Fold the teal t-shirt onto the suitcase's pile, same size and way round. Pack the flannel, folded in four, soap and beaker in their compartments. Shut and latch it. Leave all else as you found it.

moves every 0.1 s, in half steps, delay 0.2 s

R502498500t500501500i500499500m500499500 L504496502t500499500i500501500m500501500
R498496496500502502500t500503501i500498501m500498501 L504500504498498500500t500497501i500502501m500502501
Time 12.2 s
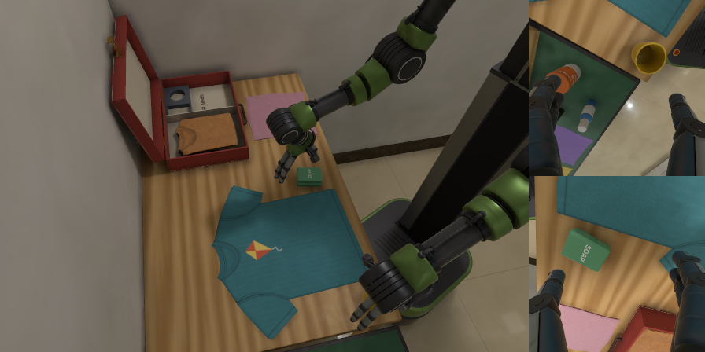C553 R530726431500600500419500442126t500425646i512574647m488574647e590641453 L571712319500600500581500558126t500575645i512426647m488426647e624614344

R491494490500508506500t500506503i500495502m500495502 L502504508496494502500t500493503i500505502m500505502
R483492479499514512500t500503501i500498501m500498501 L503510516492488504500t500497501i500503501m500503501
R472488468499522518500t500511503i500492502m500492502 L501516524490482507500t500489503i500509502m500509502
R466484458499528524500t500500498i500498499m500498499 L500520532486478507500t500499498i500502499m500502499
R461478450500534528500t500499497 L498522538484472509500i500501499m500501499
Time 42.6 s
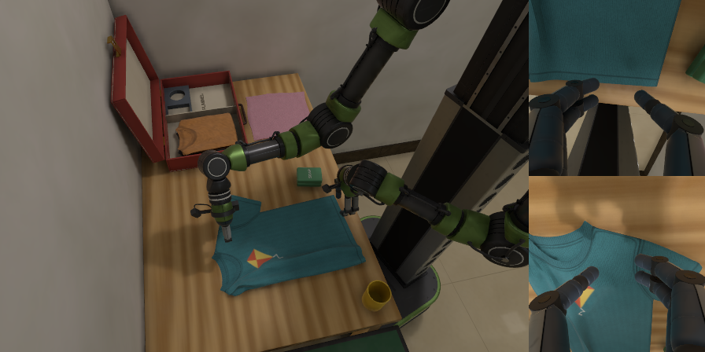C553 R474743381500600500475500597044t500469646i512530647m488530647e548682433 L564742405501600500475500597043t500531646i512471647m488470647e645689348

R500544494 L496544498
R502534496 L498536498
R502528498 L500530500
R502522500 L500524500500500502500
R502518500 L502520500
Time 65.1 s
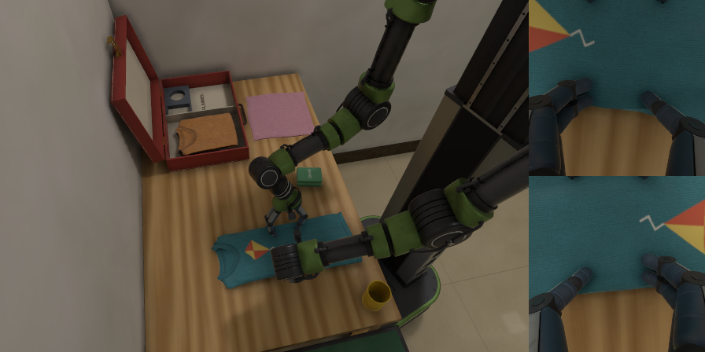C553 R520754390500594467402493479059t500461645i512537646m488538646e576674444 L527754359487594531598507521059t500539645i512463646m488463646e595664347

hold
Rt500503500i500498500m500498500 Lt500497500i500502500m500502500
Rt500509499i500494500m500493499 Lt500492499i500506500m500506500
Rt500514498i500489499m500489498 Lt500487498i500510499m500510499
Rt500513498i500490499m500489498 Lt500488498i500509499m500510499
Rt500509499i500491499m500491499 Lt500491499i500508499m500508499
Li500505500m500505500
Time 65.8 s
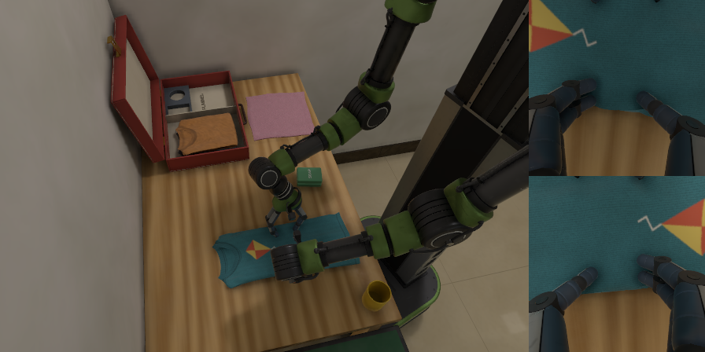C553 R520754389500594467402493479040t500472644i512529646m488530646e576675444 L527754359487594531598507521041t500529644i512471646m488470646e595664347

Rt500501500i500498500m500497500 Lt500498501i500502500
Rt500496501i500503501m500501501 Lt500503502i500498501m500499501
Rt500492502i500507501m500505501 Lt500507502i500494501m500495501
Rt500491502i500507501m500506501 Lt500508501i500493501m500494501
Rt500492502m500506501 Lt500508501m500494501
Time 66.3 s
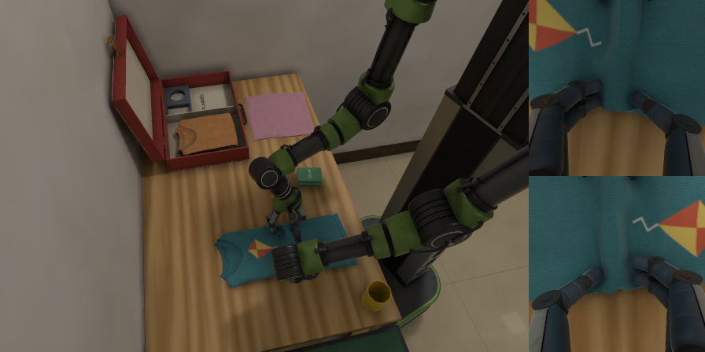C553 R520754389500594467402493479034t500474644i512526646m488527646e576675444 L527754359487594531598507521035t500525644i512474646m488474646e595665347

Rt500494501m500505501 Lt500507501m500495501
Rt500495501m500504501 Lt500506501i500499500m500496500
hold
Rt500503500i500498500m500498500 Lt500498500i500502500m500502500
Rt500509498i500494499m500493499 Lt500491498i500506499m500508499
Rt500515496i500490498m500489498 Lt500484496i500511498m500514498
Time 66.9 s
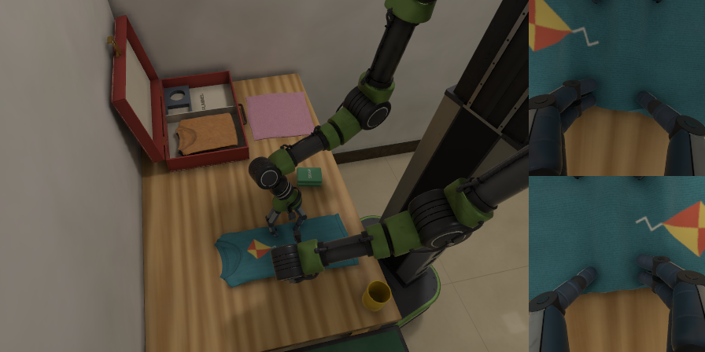C553 R520754390500594467402493479048t500466646i512531646m488533647e576674444 L527754359487594531598507521049t500534645i512468646m488467647e595664347

Rt500514496i500489498m500488498 Lt500482495i500513497m500515497
Rt500511497i500491498m500490498 Lt500486496i500512497m500513497
Rt500504500i500496500m500494499 Lt500494500i500506500m500507499
Rt500500501m500497500 Lt500500501m500502500
Rt500495503i500503502m500501501 Lt500506503i500496502m500496502
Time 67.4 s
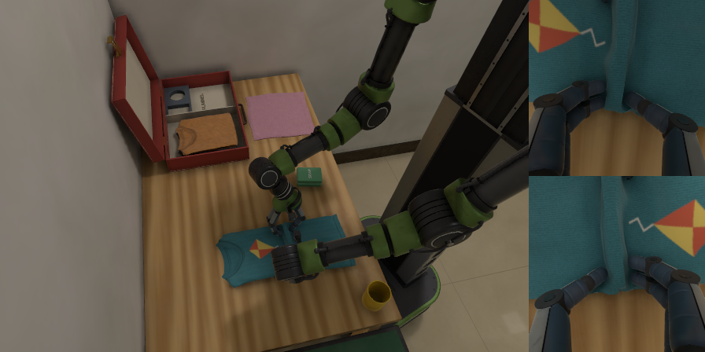C553 R520754389500594467402493479021t500483642i512519644m488521645e576675444 L527755359487594531598507521015t500514641i512482643m488483644e595665347

Rt500492503i500506502m500504502 Lt500511503i500493502m500492502
Rt500492502i500506501m500505501 Lt500511503i500492502m500491502
Rt500493502i500505501m500505502 Lt500509502m500492501
Rt500494501m500505501 Lt500506502m500493502
Rt500499501i500499500m500502501 Lt500502501i500501500m500498501
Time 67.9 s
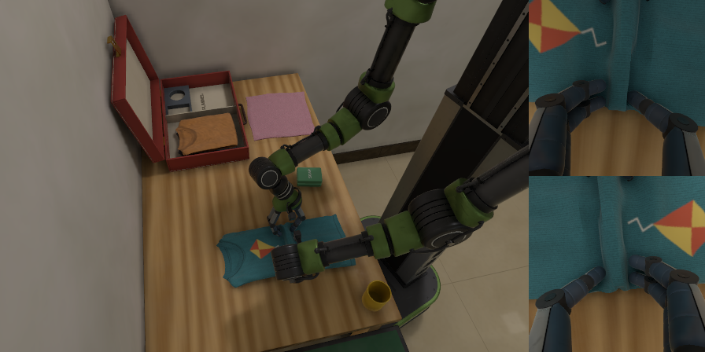C553 R520754390500594467402493479031t500476645i512524646m488523646e576675444 L527754359487594531598507521030t500524644i512476646m488477646e595665347

Rt500504499i500496499m500498499 Lt500496499i500504499m500504499
Rt500509498i500493499m500494499 Lt500491497i500508498m500509498
Rt500511497i500492498m500492498 Lt500488496i500509497m500510497
Rt500514495i500489497m500488497 Lt500485495i500512497m500513497
Rt500512496i500491497m500489497
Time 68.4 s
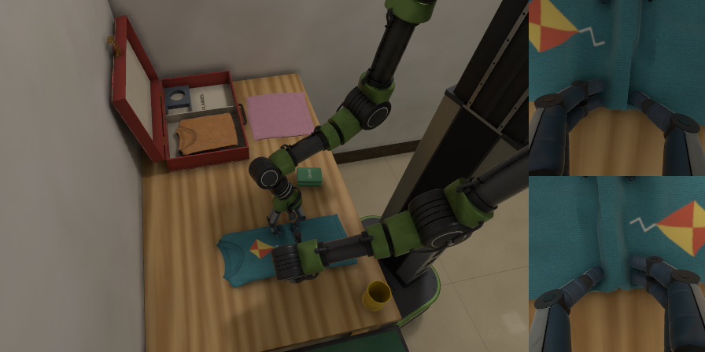C553 R520754390500594467402493479026t500479644i512521646m488522646e576675444 L527754359487594531598507521024t500521643i512480645m488479645e595665347

Rt500509497i500492498m500490498 Lt500491497i500509498m500509498
Rt500504500i500496500m500494500 Lt500496500i500505500m500505500
Rt500504500i500496500m500494500 Li500503500
Rt500503500m500495499 Lt500499501m500503500
Rt500506498i500494498m500493498 Lt500496500i500504499m500505499
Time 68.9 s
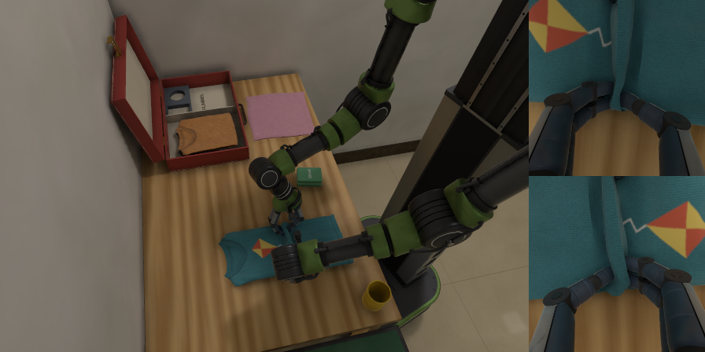C553 R520754389500594467402492479006t500489642i512513645m488513645e576675444 L527754359486594531598507521004t500510641i512489644m488488644e595665347

Rt500505499i500495499 Lt500497500m500504499
Rt500510496i500491497m500489496 Lt500491497i500508498m500508498
Rt500511496i500490497 Lt500491496m500509497
Rt500518490i500484493m500483493 Lt500483492i500515494m500515494
Rt500522487i500481491m500479491 Lt500478487i500520490m500520490
Rt500523486i500481490m500478490 Lt500477486m500520490
Rt500522487 Li500520490m500520490
Ri500481491
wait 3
R502494502500500502500 L502494500500500502500
R504486502498500504500 L502486500498500504500
R504476502498500508500 L504474500498500508500
R504464500497500512500 L504464500497500512500t500478487
R504456500497500516500 L504456502497500516500
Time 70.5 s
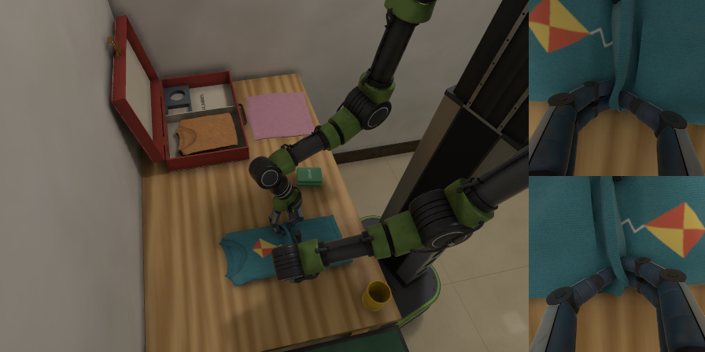C553 R520753390499594467403491479002t500492642i512510645m488512645e577675445 L527753359485594530597508521001t500508642i512490645m488490645e597666348

R504448500495500518500 L504448502497500520500
R504446500495500520500 L504444502497500520500
R504444500495498520500 L504444500495500522500
R504444502495498522500 L504444500495500522500
R504442502495500522500 L506444500495500522500
